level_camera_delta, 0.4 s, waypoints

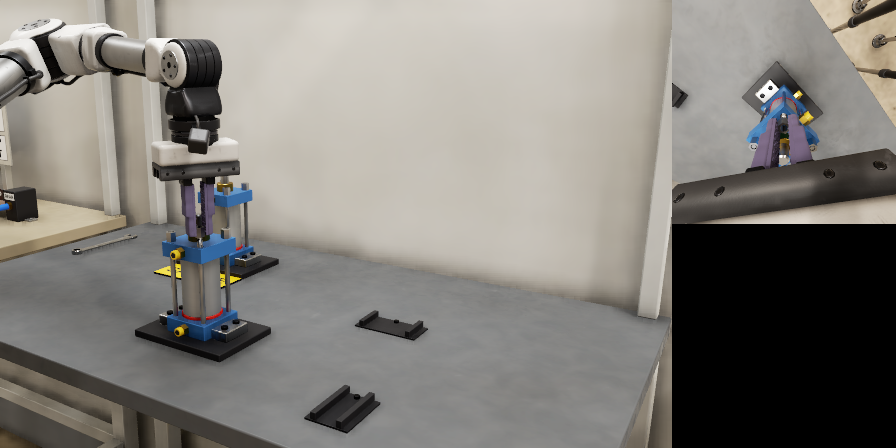R -193 248 944, 0 100 0, -88 0 -47, 12. Base. Camera 430, 0 25 97, 100 0 0

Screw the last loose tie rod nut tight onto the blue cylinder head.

R500510500500500500488 B500500500
